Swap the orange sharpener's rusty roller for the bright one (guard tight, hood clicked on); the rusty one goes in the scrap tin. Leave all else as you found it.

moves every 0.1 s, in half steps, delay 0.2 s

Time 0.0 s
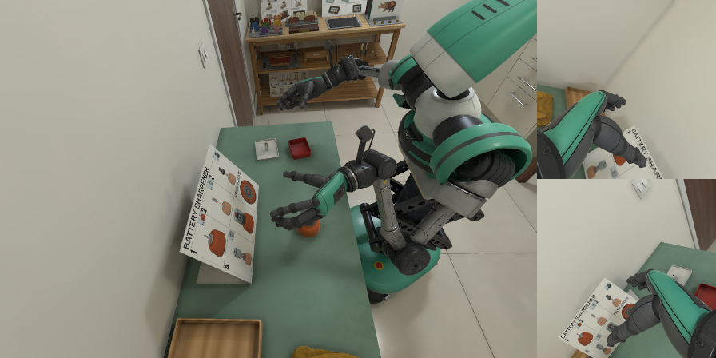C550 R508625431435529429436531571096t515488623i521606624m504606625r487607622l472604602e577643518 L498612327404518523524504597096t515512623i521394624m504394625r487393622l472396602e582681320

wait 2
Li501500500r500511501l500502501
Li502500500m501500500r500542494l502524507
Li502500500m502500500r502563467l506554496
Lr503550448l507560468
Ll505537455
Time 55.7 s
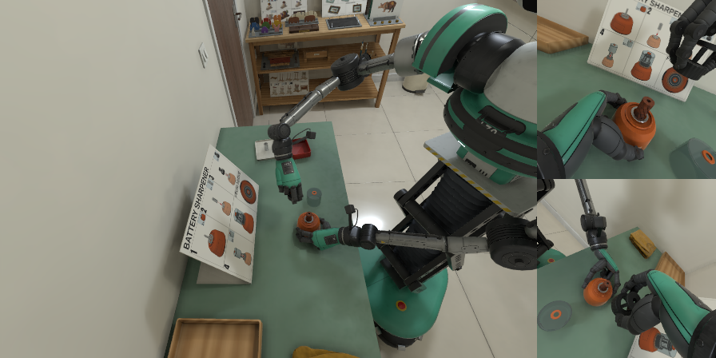C550 R506678376501600500515500401037t515521624i524573625m505573625r490543556l478541551e559612455 L518711361462557572588500547080t516502624i525409626m506407626r490457556l478459551e631651311

R482528517501568502500
R483528514500566500500
R484530513500566500500
R487530513500568500500
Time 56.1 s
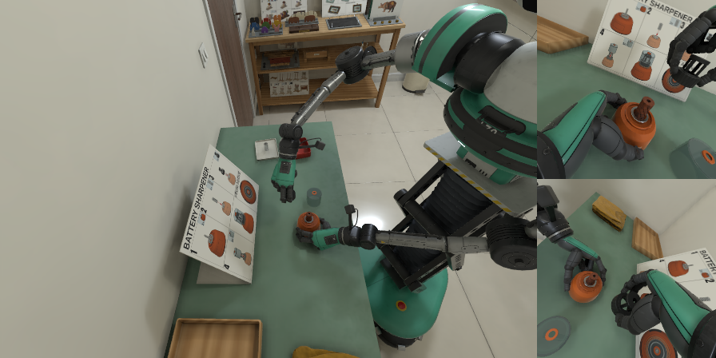C550 R502683380500600500466500406037t515521624i524573625m505573625r490543556l478541551e564610461 L518711361462557572588500547080t516502624i525409626m506407626r490457556l478459551e631651311

R488534511501564502500
R486546512501550502500
R486564512501532502500
R489578509501516502500e502536474
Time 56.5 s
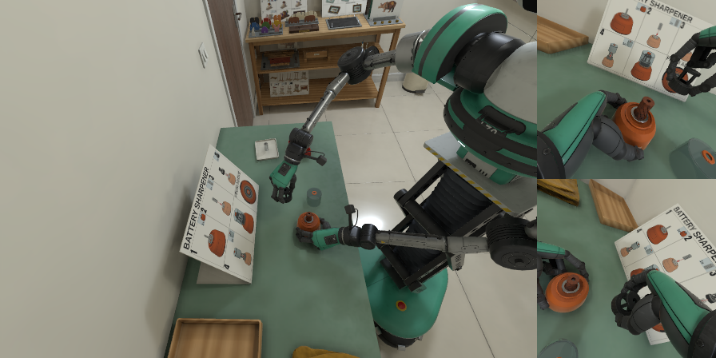C550 R500690382500600499426500432037t515521624i524573625m505573625r490543556l478541551e566613462 L518711361462557572588500547080t516502624i525409626m506407626r490457556l478459551e631651311

R495582503
R498564501
R502544499
R500528500
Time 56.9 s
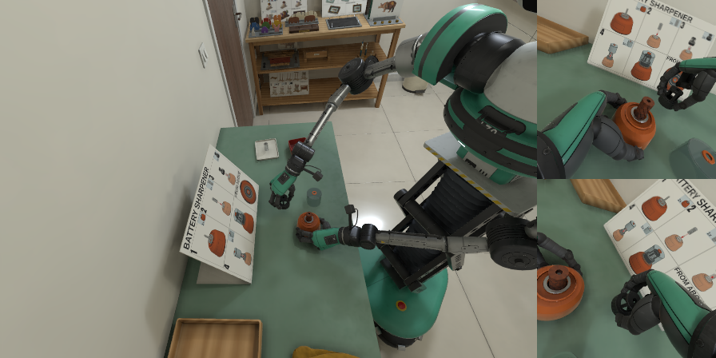C550 R497705384500600499417499444037t515521624i524573625m505573625r490543556l478541551e567620457 L518711361462557572588500547080t516502624i525409626m506407626r490457556l478459551e631651311

R500520500
R500510500
hold
hold
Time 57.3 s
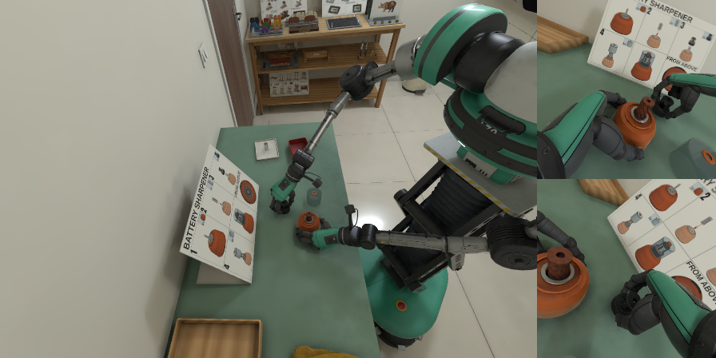C550 R498712384500600499417499444037t515521624i524573625m505573625r490543556l478541551e568624454 L518711361462557572588500547080t516502624i525409626m506407626r490457556l478459551e631651311

R500500500t501521495i498488497m501490497
Rt500507499i499496499m500496499
Rt500499500i500501500m500501500
Rt500499500
Rt500499500i500502500m500502500
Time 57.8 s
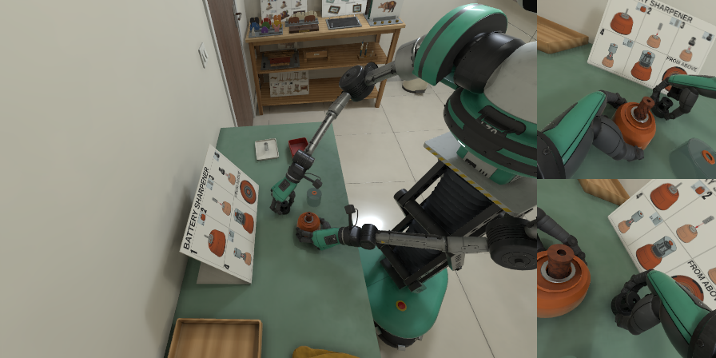C550 R498712384499600499417499444038t514520624i524573625m506573625r490543556l478541551e568624454 L518711361462557572588500547080t516502624i525409626m506407626r490457556l478459551e631651311

Rt500499500i500502500m500502500
Rt500495500i500506500m500506500r500499501l500499501
Rr500499504l500499504
Rt501497500i500503500m500503500l500499503
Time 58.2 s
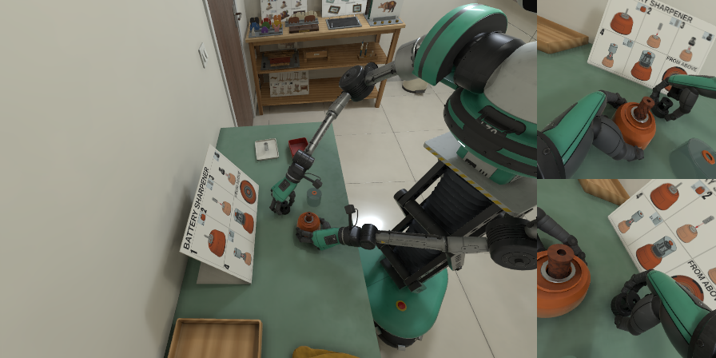C550 R498712384499600499417499444042t514518624i524575625m506575625r490543556l478541551e568624454 L518711361462557572588500547080t516502624i525409626m506407626r490457556l478459551e631651311

Rr500499507l501498504
R500496500m501500500r500499505l501498503
R500480500r500499505l501499503
R500458500r500500502
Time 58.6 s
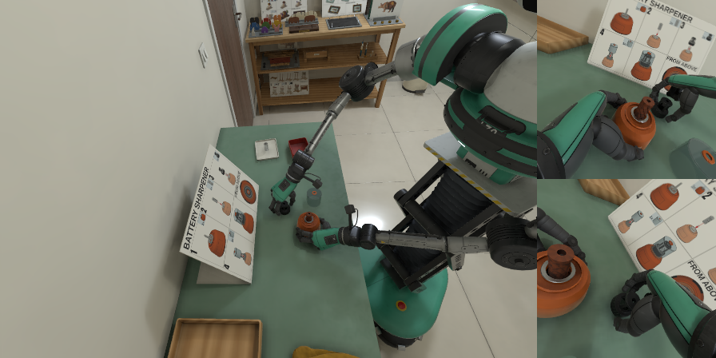C550 R498712384499600499417499444051t515514624i524580625m506580625r490541561l478540555e568624454 L518711361462557572588500547080t516502624i525409626m506407626r490457556l478459551e631651311

R500436500l500500502
R502420499499502498500
R509418496494508494500
R519424492486518493500t500503500i500497500m500497500
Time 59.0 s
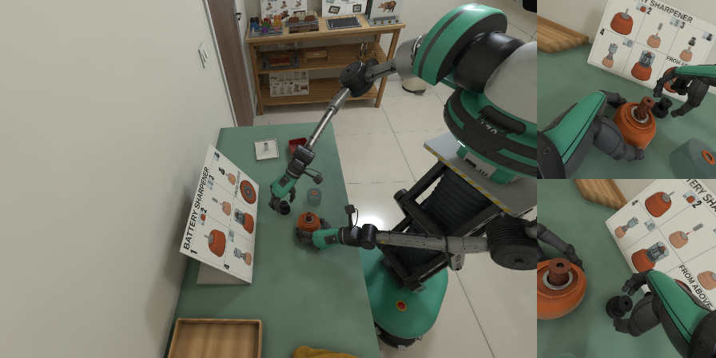C550 R498704384499600499417499444051t515514624i524580625m507580625r490540566l479539558e568620457 L518711361462557572588500547080t516502624i525409626m506407626r490457556l478459551e631651311

R533434485473532489500t500505500i500495500m500495500
R543440481465544487500t500505500m500495500
R549454479461550485500t500504500i499498500m500498500l501501500 Lt504455495m499521497
R550470478459550486500t500501500i500499500m500499500
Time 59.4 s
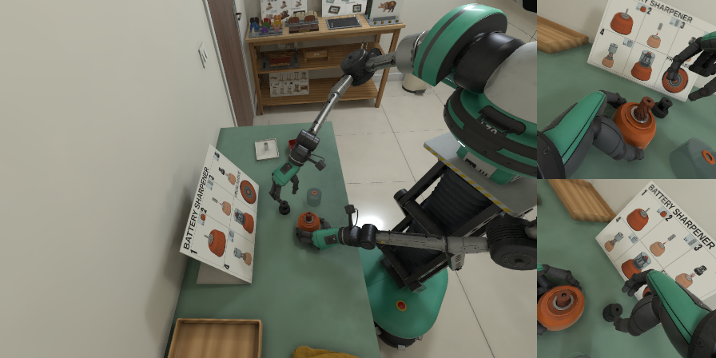C550 R502688382503599488410497456046t515516624i524577625m507577625r490540566l478538559e570614464 L518711361462557572588500547080t516502624i525409626m506407626r490457556l478459551e631651311

R551492476458550492500t500502500i500498500m500498500
R553508474457550497500t499500500i500499500m500499500
R547520476458548502500e567560496
R539528479461544502500t500499500m500501500e575572483
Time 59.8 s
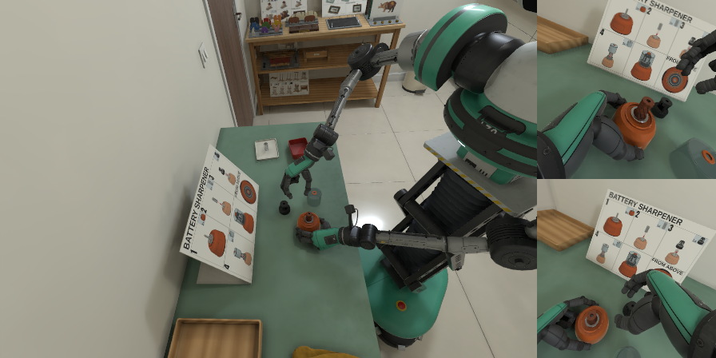C550 R512681376501591459400498493040t515519624i524575625m507574625r490540566l479539559e577614469 L518711361462557572588500547080t516502624i524409626m506407626r490457556l478459551e631651311

R527540475474530501500e564572469
R514546471488516501500e541560461
R504546471e519546463
R498542475
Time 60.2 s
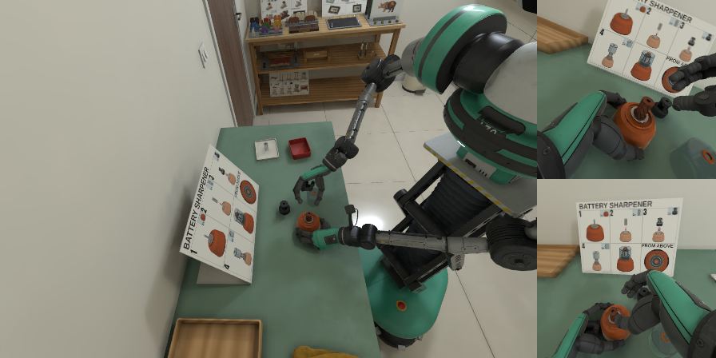C550 R520685371485577438403500523040t515519624i524574625m507574625r490540566l479539559e592627466 L519711361462557572589500547079t516502624i524409626m506407626r490457556l478459551e631652311

R495532482
R494520484t500503500i500498500m500497500
R499512491t500505500i500495500m500495500
Rt500505500m500495500
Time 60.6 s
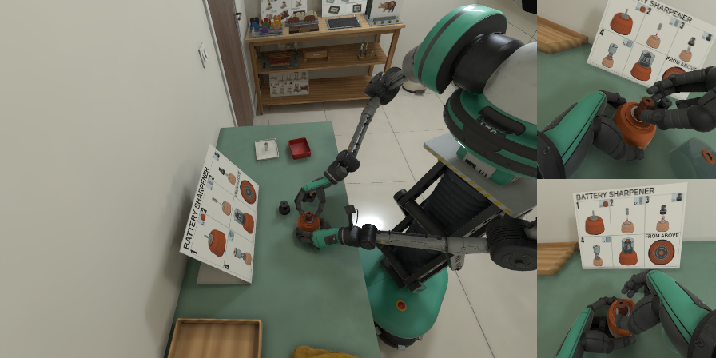C550 R520694365483576438403500525040t515519624i524574625m507575625r490540566l479539559e594635459 L518711361462557572589500547080t516502624i524409626m506407626r490457556l478459551e631652311

R500500500t500504500i500495500m500495500
Rt500504500i500495500m500495500
Rt500504500i500495500m500495500
Rt500504500i500495500m500494500
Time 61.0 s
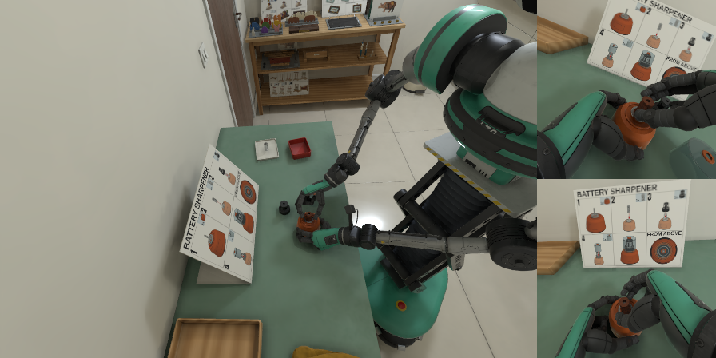C550 R520695364483577438403499525030t515524624i524569625m507569625r490540566l479539559e594637458 L518711361462557572589500547080t516502624i524409626m506407626r490457556l478459551e631652311

Rt500504500i500495500m500494500
Rt500505500i500495500m500494500
Rt500505500i500495500m500494500
Rt499500500i500495500m500499499
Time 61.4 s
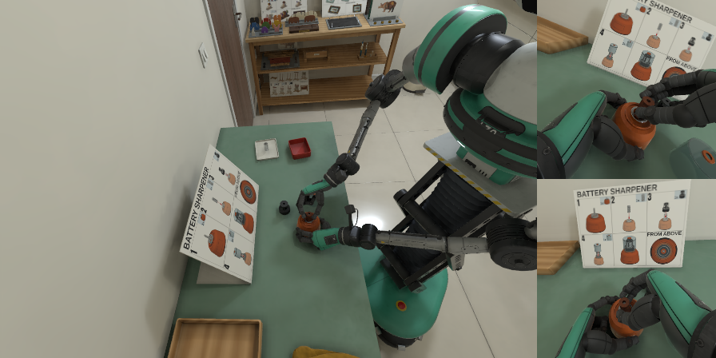C550 R519695364483577438403499525019t515529624i524562625m507562626r490540566l479539559e594637458 L518711361462557572589500547080t516502624i524409626m506407626r490457556l478459551e631652311

Rt500499500i500495500
Ri500494500
Rt500507498i499499499m499495499
Rt501512497i499497498m499493498r500500497l500500498
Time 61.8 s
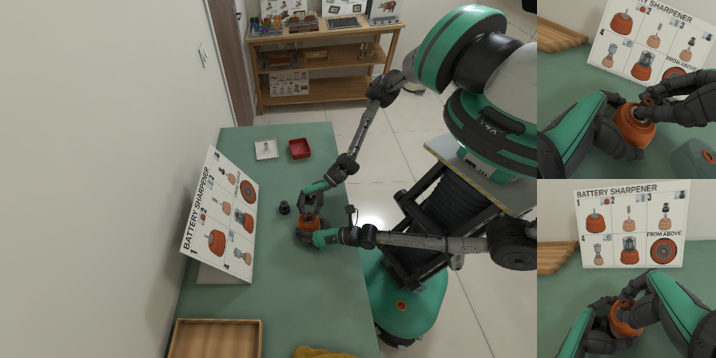C550 R519695364483577438403499525015t515529625i524557626m507561626r490540566l479539559e594637458 L518711361462557572589500547080t516502624i524409626m506407626r490457556l478459551e631652311

Rt501512497i499497498 Lt502455495m500520497
Ri499496498r500500497l500500497
Rm500493497r500500497
Rl501501498
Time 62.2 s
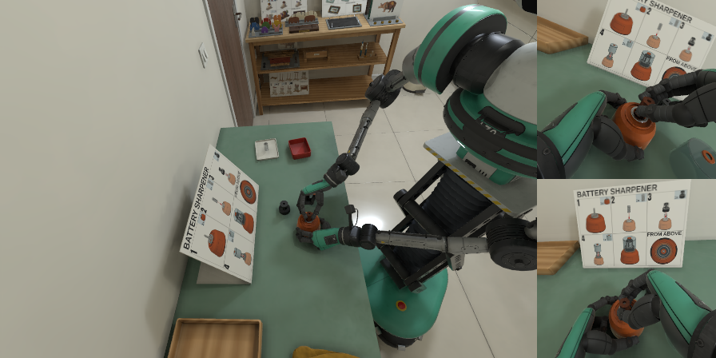C550 R519695364483577438403499525012t515531624i524556625m506560626r490540564l479539558e594637458 L518711361462557572588500547080t516502624i524409626m506407626r490457556l478459551e631652311

Rt500509498r500500497l501501498
hold
R500496500r500501497l500500498
R502480499
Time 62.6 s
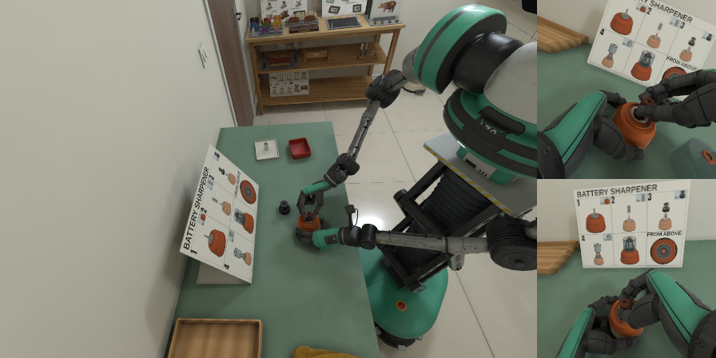C550 R519695364483577438403499525012t515531624i524557625m506560626r490540560l479540554e594637458 L518711361462557572588500547080t516502624i524409626m506407626r490457556l478459551e631652311

R502462499t500510497r500501498l500500498
R503448501t500511497m500492497r500501498l500501498
R500442500
R500440500r499501499e482474519
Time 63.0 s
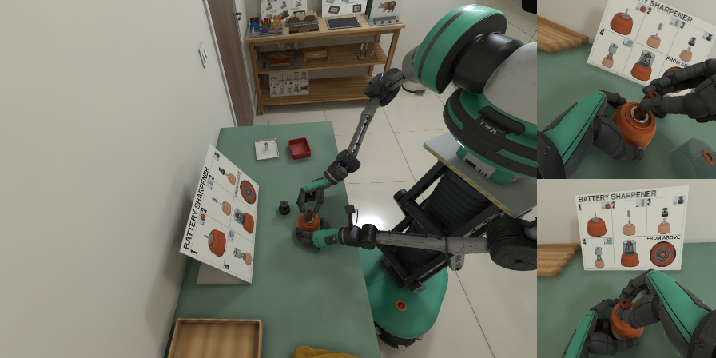C550 R519690364483577438403499526012t515531625i524556625m506560626r490541557l479540552e594636459 L518711361462557572588500547080t516502624i524409626m506407626r490457556l478459551e631652311

R499440503r499501499e482472519
R499446517500508500500e493474522
R501458538500518500500t501513496i499496499m499491496
R502474571502530499500r500501500
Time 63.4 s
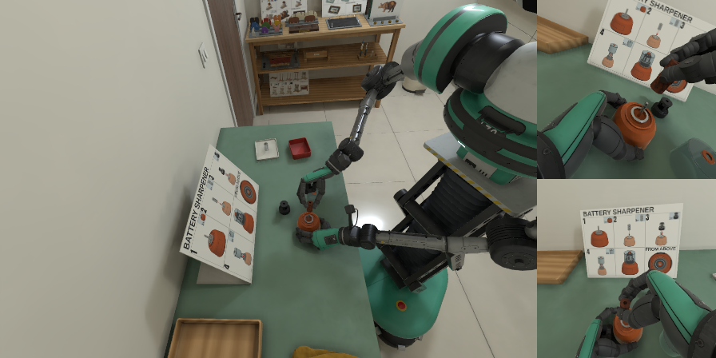C550 R519678365483577438404499526012t515531625i524556625m507560626r490542556l478541551e591630463 L518711361462557572588500547080t516502624i524409626m506407626r490457556l478459551e631651311

R501490595502542499500
R501498610502550499500t500513496i499495498e540474531
R501500613502552499500e538474528
R499502614502552499500e539478522
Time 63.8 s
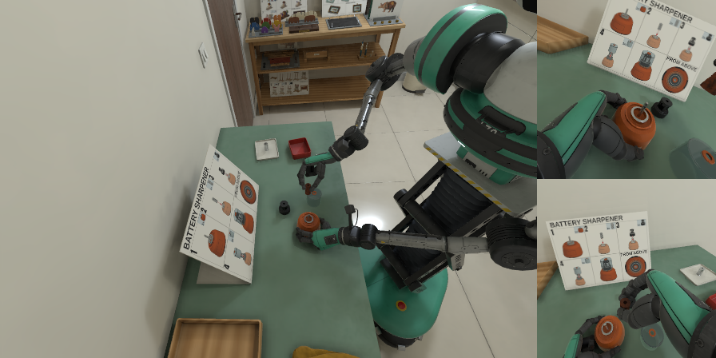C550 R519673382469577445413500549011t515532624i523557625m506560626r490543556l478541551e595625469 L518711361462557572588500547080t516502624i524409626m506407626r490457556l478459551e631651311

R497506615502552499500e542486516
R498510616502552499500e542496508
R499516614503552498500i500496499m499490495e540504502
R499522614503552498500e535510496
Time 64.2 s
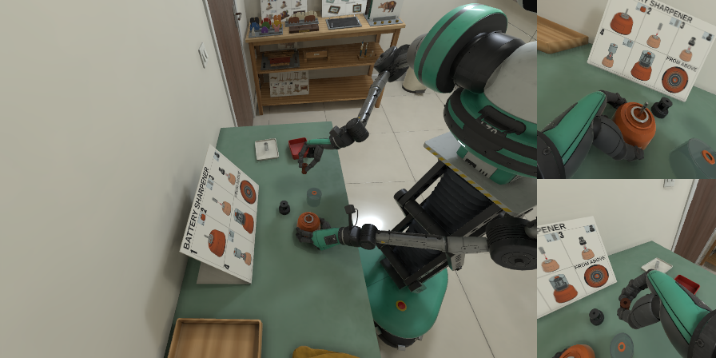C550 R518674407451578460437500578011t515532624i523556625m506560626r490543556l478541551e603620474 L518711361462557572588500547080t516502624i524409626m506407626r490457556l478459551e631651311

R496526613502552499500e531512492
R496532613501552497500e526518488
R498534612501552497500e519522485
R497538610501550497500e512526482
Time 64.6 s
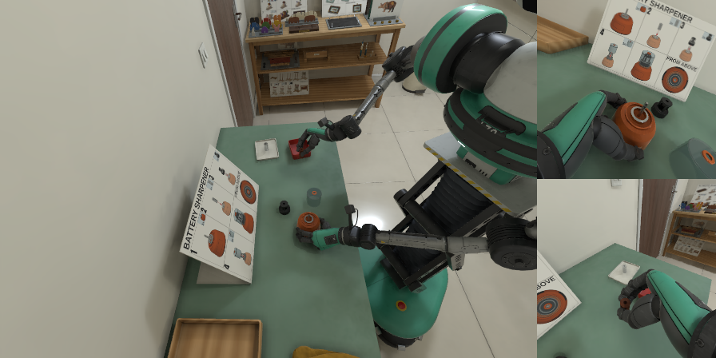C550 R518678431442579481469500595011t515532624i524556625m506559625r490543556l478541551e611621474 L518711361462557572588500547080t516502624i524409626m506407626r490457556l478459551e631651311

R496540606501548497500e504528481
R496538602501548497500e496528479
R496534594502544499500e497534471
R497526572501534497500e503538464
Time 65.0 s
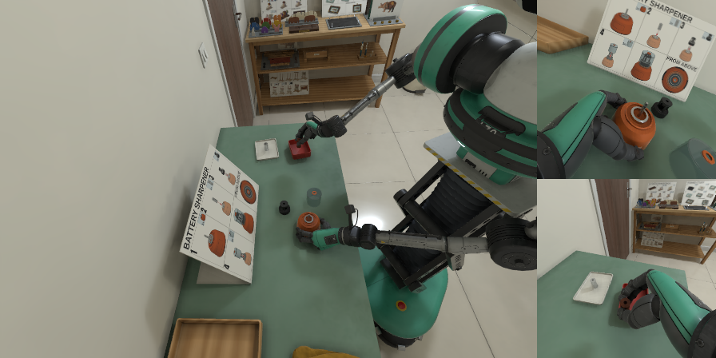C550 R517686455440580503505500600011t515532624i524556625m506559625r490543556l478541551e614626471 L518711361462557572588500547080t516502624i524409626m506407626r490457556l478459551e631652311

R501518548501522497500e501530473
R501508523502512499500e497514488
R500502507
hold
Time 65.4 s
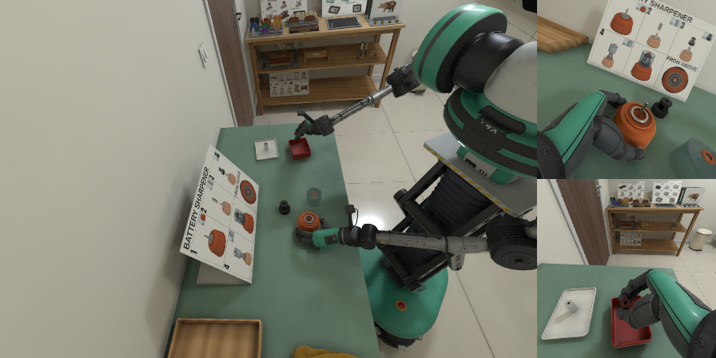C550 R517692470444581516526500596011t515532624i524556625m506559625r490543556l478541551e614632465 L518711361462557572588500547080t516502624i524409626m506407626r490457556l478459551e631651311

hold
R504516502
R508534502
R508548502
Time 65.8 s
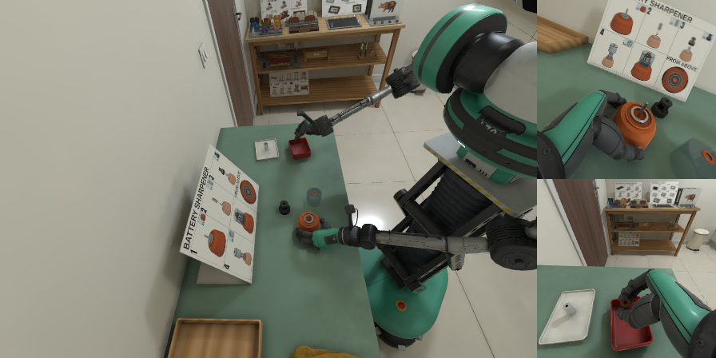C550 R517692470443581517527499596011t515532624i524556625m506559625r490543556l478541551e613633464 L518711361462557572588500547080t516502624i524409626m506407626r490457556l478459551e631652311

R503554501
R500548500
R500538500
R502526499e504516481
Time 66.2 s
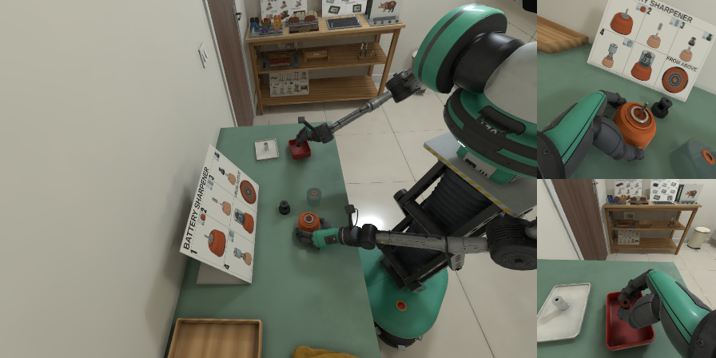C550 R518703471444581517527499596011t515532624i524556625m506559625r490543556l478541551e613635461 L518711361462557572588500547080t516502624i524409626m506407626r490457556l478459551e631652311

R502518499e507516478
hold
R499502498t499513496i499497499m500489495
hold
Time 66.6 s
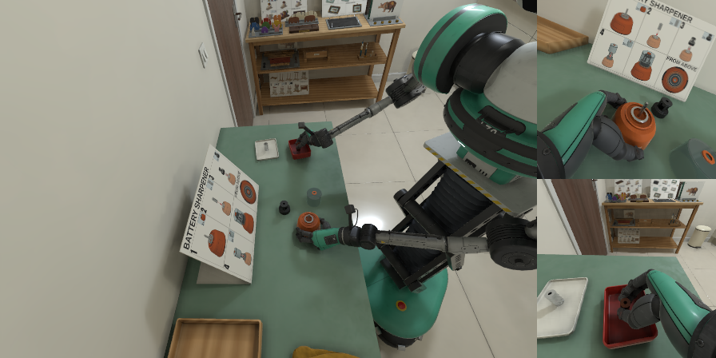C550 R518708471444581517527499596011t515532624i524556625m506559625r490543556l478541551e613639457 L518711361462557572588500547080t516502624i524409626m506407626r490457556l478459551e631651311

hold
Rt499510497i499498499m499492496
Rt500503499i500499500m500497499
Rt500499500i500501500m500501500
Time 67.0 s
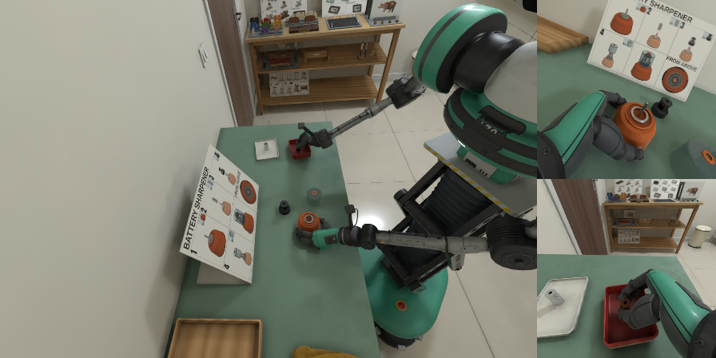C550 R518708470443581517527499596011t515532624i524556625m507559625r490543556l478541551e613639457 L518711361462557572588500547080t516502624i524409626m506407626r490457556l478459551e631651311

Rt500499500i500501500m500501500
Rt500499500i500502500m500502500
Rt500498500i500503500m500502500
Rt500495500i500507500m500506500r500499501l500499501
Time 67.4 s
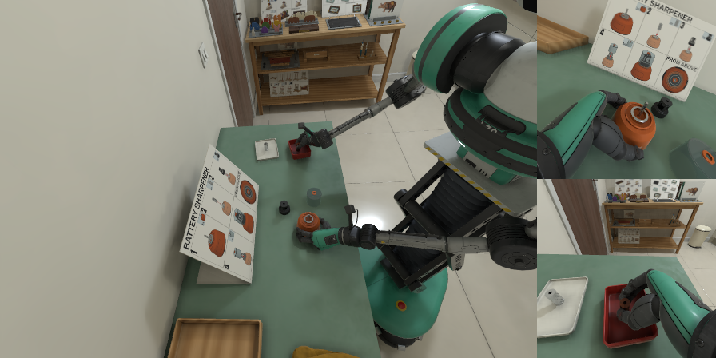C550 R518708470444581517527499596015t515529625i524557625m506561626r490543556l478541551e613639457 L518711361462557572588500547080t516502624i524409626m506407626r490457556l478459551e631651311

Rt500494500i500509500m500507500r500500503l501498503
Rt500497500i500508500r500499504l500498505
Rr500499503
R500496500t500501500r500497504l500500502
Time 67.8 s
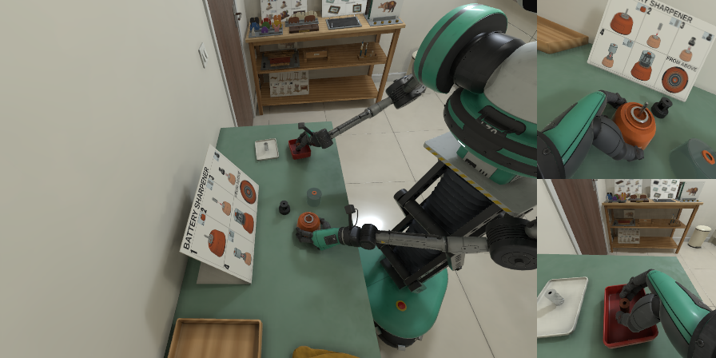C550 R518708470444581517527499596027t515524625i524565625m506567626r490543558l479540553e613639457 L518711361462557572588500547080t516502624i524409626m506407626r490457556l478459551e631651311

R500480500r500498504l501500502
R500458500r500498503
R500434500r500500502l501500502
R496424501499496498500t500498500i500502500m500502500r500500502l500500502e511478527
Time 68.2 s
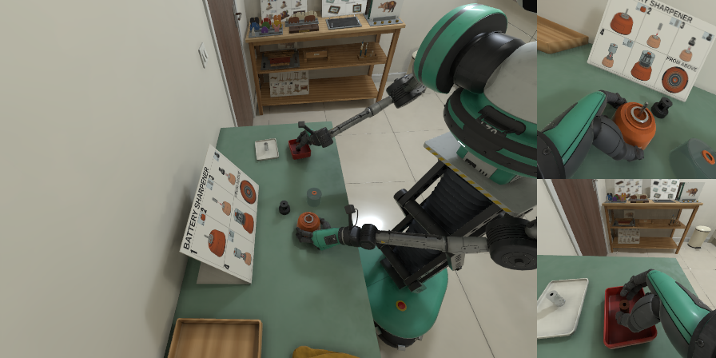C550 R518705470444581517527499596029t515525625i524568625m506569626r490540563l479539557e614639457 L518711361462557572588500547080t516502624i524409626m506407626r490457556l478459551e631651311

R480434506499484491500t500496500i500504500m500504500e496470537
R465456512499470481500r500501501e479462541
R448476516501456473500t500498500e464456543
R437492518501446468500e451450542
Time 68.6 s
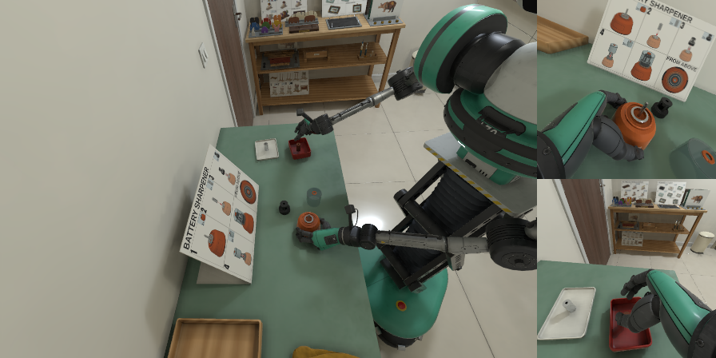C550 R515692471446583512520499598034t515522625i524571625m507571626r490540565l478539559e615634463 L518711361462557572588500547080t516502624i524409626m506407626r490457556l478459551e631652311

R435500517501442466500e442448539
R432500517504442466500e433448530
R432502517509442467500e428450522
R433500516513444469500
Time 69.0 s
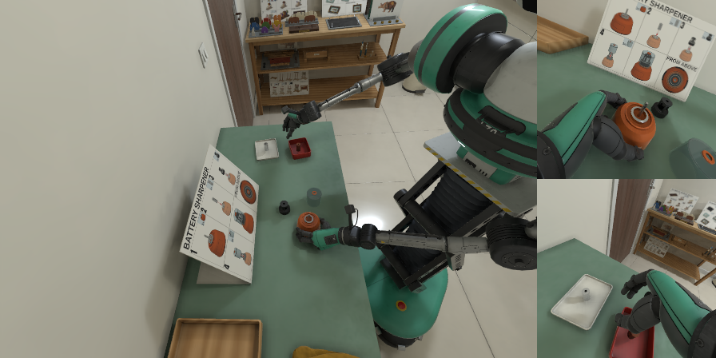C550 R503691474466594495480498598036t515521625i524572625m507573626r490540566l478539559e605624472 L518711361462557572588500547080t516502624i524409626m506407626r490457556l478459551e631651311

R437500513516446473500
R441500513515450476500
R455500511513462479500
R471500507508474487500
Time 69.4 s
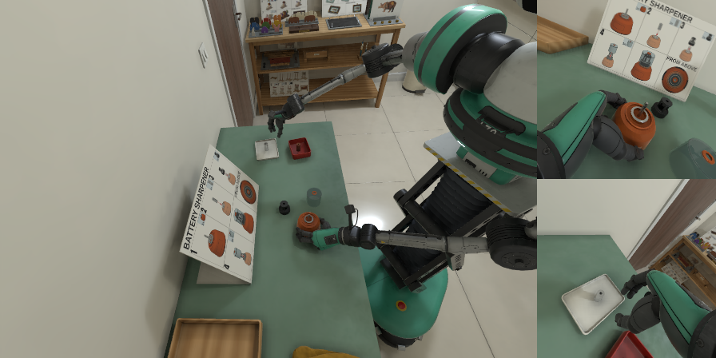C550 R490692477490599496442498582036t515521625i524572625m507573626r490540566l478539559e590615474 L518711361462557572588500547080t516502624i524409626m506407626r490457556l478459551e631652311

R487500502504486495500
R496500501502496499500
hold
hold
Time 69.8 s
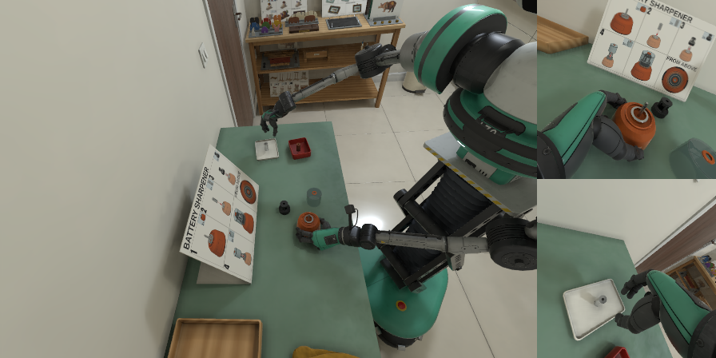C550 R485692479499600500429500571036t515521625i524572625m507573626r490540566l478539559e583614472 L518711361462557572588500547080t516502624i524409626m506407626r490457556l478459551e631652311

R491512494
R481522486
R473532482
R471538481
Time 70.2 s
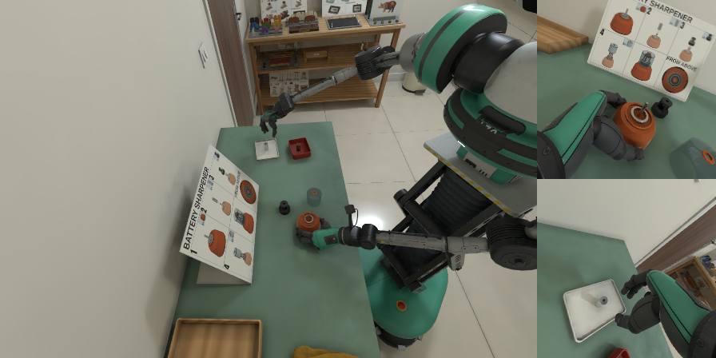C550 R484694478499600500430499571036t515521625i524572625m507573626r490540566l478539559e582615471 L518711361462557572588500547080t516502624i524409626m506407626r490457556l478459551e631652311

R477546484500500500500
R486550490
R495546496
R499540498
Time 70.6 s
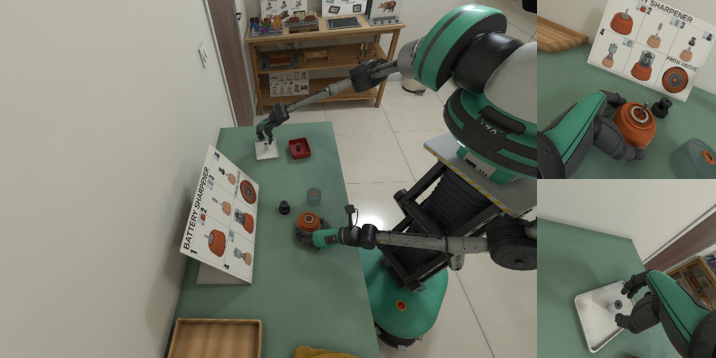C550 R479702475500600500430500571036t515521625i524572625m507573626r490540566l478539559e577623463 L518711361462557572588500547080t516502624i524409626m506407626r490457556l478459551e631652311

R500528500
R500520500
R499510498
hold
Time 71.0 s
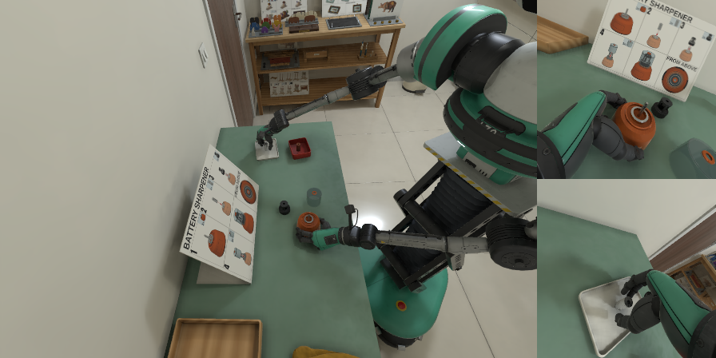C550 R478710475500600500430500571036t515521625i524572625m507573626r490540566l478539559e574627457 L518711361462557572588500547080t516502624i524409626m506407626r490457556l478459551e631652311

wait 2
R499498503
Rt500504500i500498500m500496500
R498498501t500506500i500495500m500494500
R498500501t500506500m500494500
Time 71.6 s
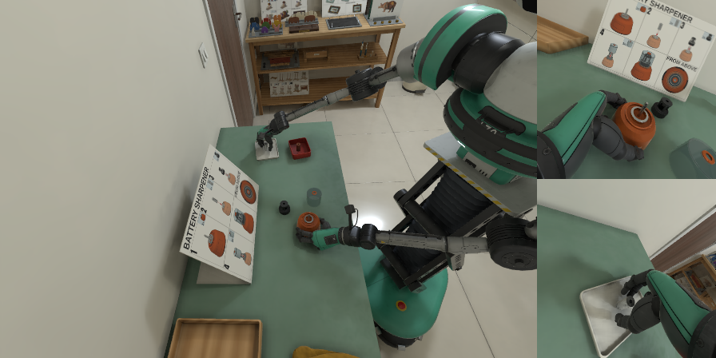C550 R478711475500600500430500571036t515521625i524572625m507573626r490540566l478539559e574627456 L518711361462557572588500547080t516502624i524409626m506407626r490457556l478459551e631652311

Rt500505500i500495500m500494500
Rt500505500i500495500m500494500
Rt500505500i500495500m500494500
Rt500505500i500495500m500494500
